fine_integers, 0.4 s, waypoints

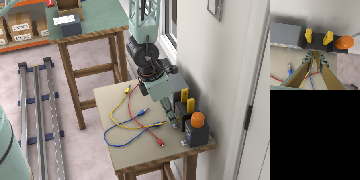R 167 -654 858, 0 -28 -96, -100 -1 0, 13. Camera -681 -358 1758, 75 -15 -65, -25 -97 -7
16689,-65379,85763,20803,-20601,2983,1266

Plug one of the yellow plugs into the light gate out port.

16682,-65911,85669,20739,-20540,3102,0
